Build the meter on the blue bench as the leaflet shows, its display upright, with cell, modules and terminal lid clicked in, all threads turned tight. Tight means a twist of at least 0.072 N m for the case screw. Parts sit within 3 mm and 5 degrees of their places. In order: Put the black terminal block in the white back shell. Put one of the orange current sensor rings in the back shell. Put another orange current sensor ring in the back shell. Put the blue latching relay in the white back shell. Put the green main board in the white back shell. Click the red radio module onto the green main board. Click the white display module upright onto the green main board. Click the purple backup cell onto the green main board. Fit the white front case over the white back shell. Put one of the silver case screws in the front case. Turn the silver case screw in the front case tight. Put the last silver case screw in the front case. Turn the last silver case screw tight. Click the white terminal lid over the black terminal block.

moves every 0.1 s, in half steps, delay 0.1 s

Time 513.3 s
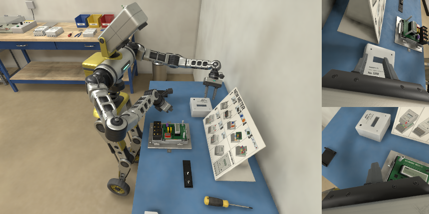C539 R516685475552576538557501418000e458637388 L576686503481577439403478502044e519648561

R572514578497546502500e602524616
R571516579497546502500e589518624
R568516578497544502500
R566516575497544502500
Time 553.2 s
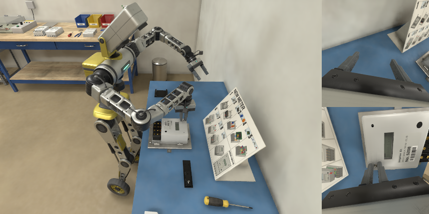C539 R531690457500600500403500474014e478646409 L571669543558565451435500424090e488620619

R500500500502392499500
R500500500502392499500
R500498500500392500500
R500500500500392500500
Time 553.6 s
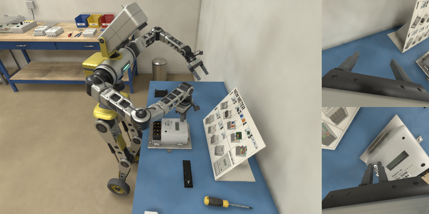C539 R531690457500600501451500413014e478644408 L571669543558565451435500424090e488620619

R500500500500392500500
R499500498502394499500
R500500500502394499500
R500500500500392500500
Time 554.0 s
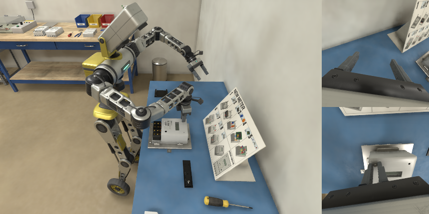C539 R531690456500600501527501404014e478641408 L571669543558565451435500424090e488620619

R500500500500392500500
R500500500500392500500
R500500500502392499500
R501500502502392499500
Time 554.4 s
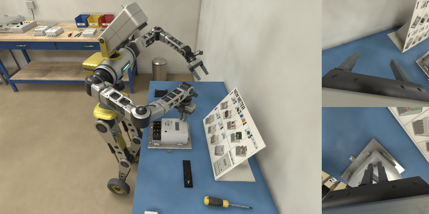C539 R531690456500600500588500453014e478639407 L571669543558565451435500424090e488620619

R500500500500392500500
R500500500500392500500
R500500500500392500500
R500500500500394500500
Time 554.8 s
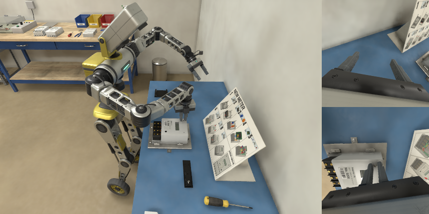C539 R531690457500600500595500530014e478638407 L571669543558565451435500424090e488620619

R500500500500394500500
R500500500500392500500
R500500500500392500500
R500500500500392500500
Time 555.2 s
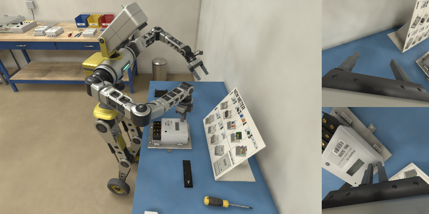C539 R531690457500600500546500589014e479636407 L571669543558565451435500424090e488620619

R500500500500392500500
R500498500501392502500
R500500500501400502500
R500500500500436500500
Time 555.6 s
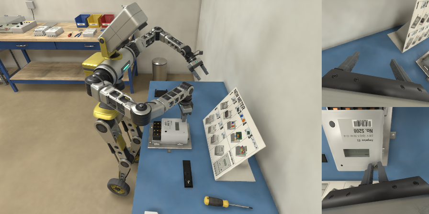C539 R531690457499600500469500595014e479635407 L571669543558565451435500424090e488620619

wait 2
R500500500500500500500
hold
R500500500500500500486
R500500500500502500500
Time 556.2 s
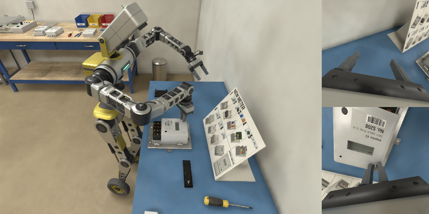C539 R531690457500600500452500588014e479635407 L571669543558565451435500424090e488620619

R500500500500506500500
R500500500500516500500
R500500500500528500500
R500500500500560500500
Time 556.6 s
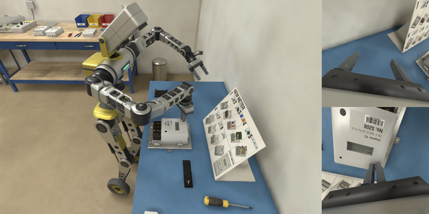C539 R531690457500600500457500590007e479635407 L571669543558565451435500424090e488620619

R500500500500590500500
R500500500500604500500
R500500500500606500500
R500500500500608500500
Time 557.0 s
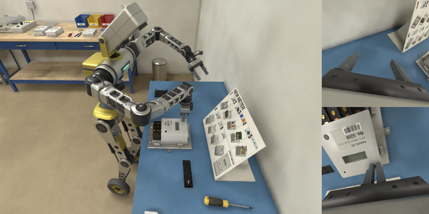C539 R531690457500600500513500599007e479636407 L571669543558565451435500424090e488620619

R500500500500608500500
R500500500500608500500
R500500500500608500500
R500500500498608501500
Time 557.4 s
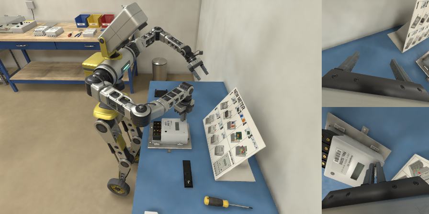C539 R531690457500600500580500560007e478637407 L571669543558565451435500424090e488620619

R500500500498606501500
R500500500500606500500
R500500500500608500500
R500500500500608500500
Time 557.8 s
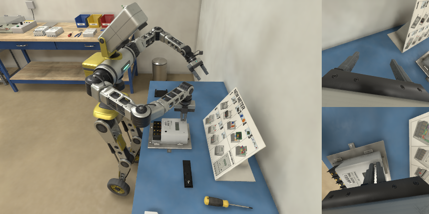C539 R531690457500600500599500486007e478638407 L571669543558565451435500424090e488620619

R500500500500608500500
R500500500500608500500
R500500500500608500500
R500500500500608500500
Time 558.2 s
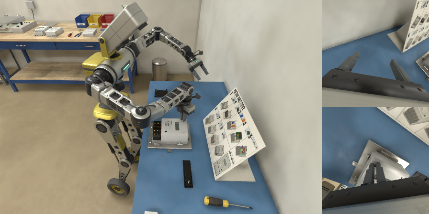C539 R531690457500600500559500419007e478640407 L571669543558565451435500424090e488620619

R500500500498606501500
R500500500498606501500
R500500500500608500500
R500500500500608500500
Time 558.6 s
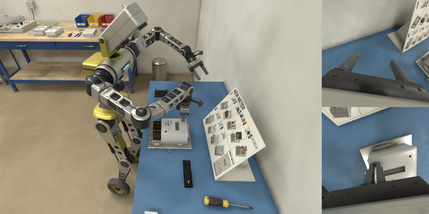C539 R531690457500600500484500401007e478642408 L571669543558565451435500424090e488620619

R500500500500608500500
R500500500500608500500
R500500500500608500500
R500500500500608500500
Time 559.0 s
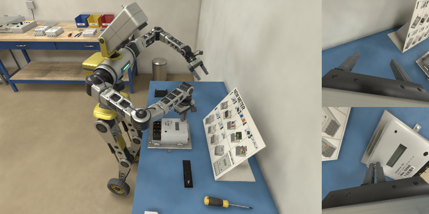C539 R531690457500600500418500442007e478644408 L571669543558565451435500424090e488620619

R500500500500608500500
R500500500500606500500
R500500500500600500500
R500500500501564502500
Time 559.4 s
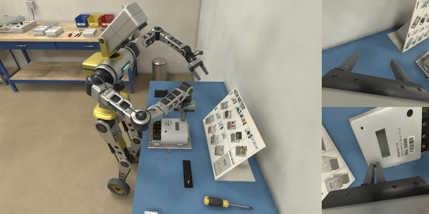C539 R531690457500600500402500517007e478646409 L571669543558565451435500424090e488620619

R500500500501524502500
hold
hold
R500500500500498500510
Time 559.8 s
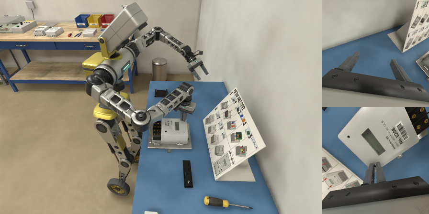C539 R531690457500600501411499545007e477647409 L571669543558565451435500424090e488620619

R500500500500494500507
R500500500500484500500
R500500500500472500500
R500500500500442500500
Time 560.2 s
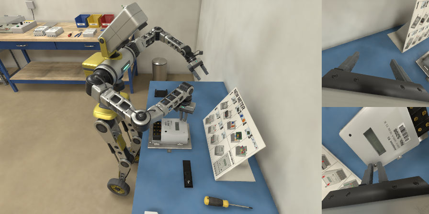C539 R531690457500600501407500537014e477647409 L571669543558565451435500424090e488620619

R500500500500410500500
R500500500500394500500
R500500500500392500500
R500500500500394500500
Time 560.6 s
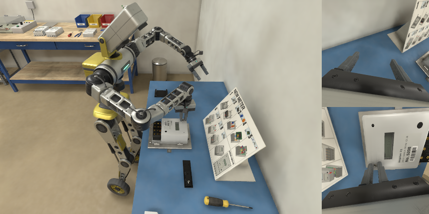C539 R531690457499600500404500473014e478645409 L571669543558565451435500424090e488620619

R499500498502394499500
R500500500502392499500
R500500500500392500500
R500500500500392500500
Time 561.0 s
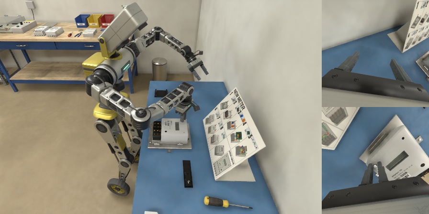C539 R531690457499600500451500413014e478643408 L571669543558565451435500424090e488620619

R500500500502392499500
R500500500502392499500
R500500500500392500500
R500500500500392500500
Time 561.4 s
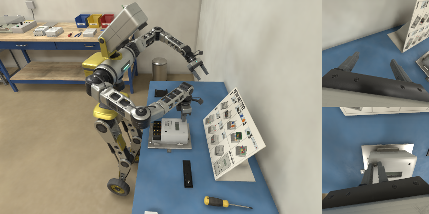C539 R531690456500600500528500404014e478641408 L571669543558565451435500424090e488620619

R501500502502392499500
R500500500502392499500
R500500500500392500500
R500500500500394500500
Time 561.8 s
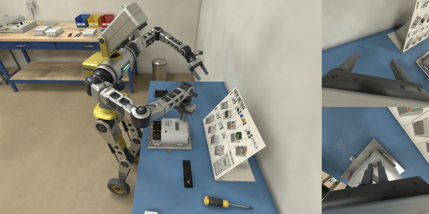C539 R531691457500600500588500453014e478639407 L571669543558565451435500424090e488620619

R500500500500394500500
R500500500500392500500
R500500500502392499500
R500500500502392499500
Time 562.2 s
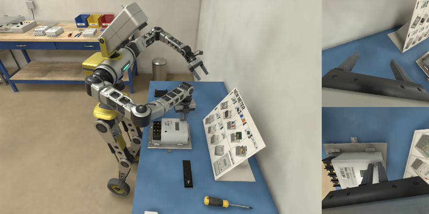C539 R531690457500600500595500530014e479637407 L571669543558565451435500424090e488620619

R500500500500392500500
R500500500500392500500
R500500500500392500500
R500500500500392500500
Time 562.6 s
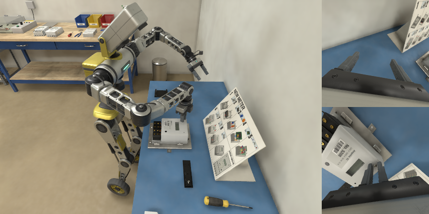C539 R531691457500600500545500589014e479636407 L571669543558565451435500424090e488620619

R500498500500394500500
R500500500500394500500
R500500500500400500500
R500504500500436500500
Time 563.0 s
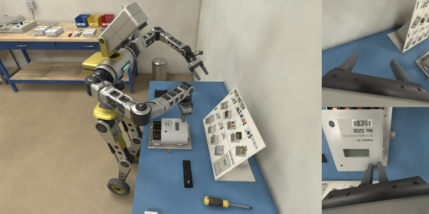C539 R531690457500600500469500595014e479635407 L571669543558565451435500424090e488620619

R500504500500476500500
R500504500
hold
hold
R500500500500502500486
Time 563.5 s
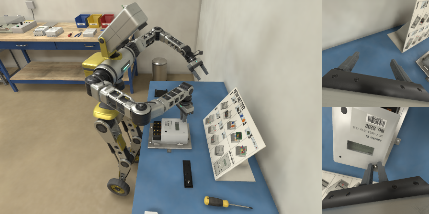C539 R531691457500600500451500587014e479635407 L571669543558565451435500424090e488620619

R500498500500506500500
R500498500500516500500
R500498500500528500500
R500498500500560500500
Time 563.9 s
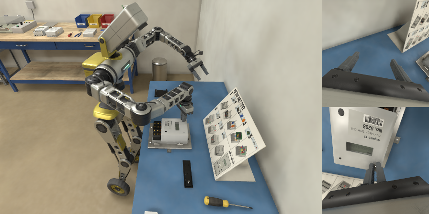C539 R531691457500600500459500591008e479635407 L571669543558565451435500424090e488620619

R500498500500592500500
R500498500500606500500
R500498500500608500500
R500498500500610500500
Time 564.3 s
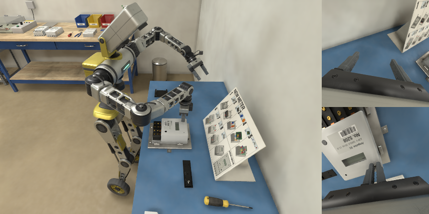C539 R531691457500600500523500597008e479636407 L571669543558565451435500424090e488620619

R500498500500610500500
R500498500500610500500
R498498501500610500500
R498498501500610500500
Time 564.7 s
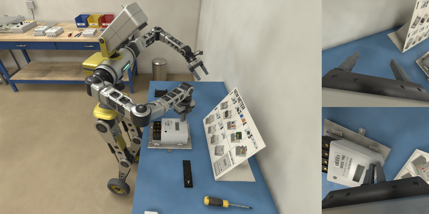C539 R531691456500600500586500550008e478637407 L571669543558565451435500424090e488620619

R500498500500608500500
R500498500501608502500
R500498500501610502500
R500498500500610500500
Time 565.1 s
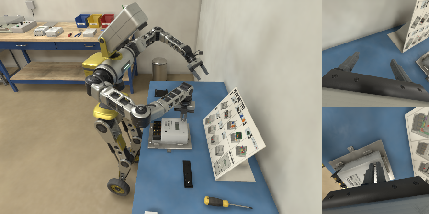C539 R531691457500600501596500473008e478638407 L571669543558565451435500424090e488620619

R500498500498610501500
R498498501498610501500
R498500501500610500500
R500500500500610500500
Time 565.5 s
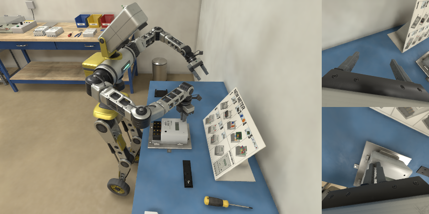C539 R531691457500600500547500412008e478640408 L571669543558565451435500424090e488620619

R500498500500610500500
R500500500498610501500
R500500500498610501500
R500500500500610500500
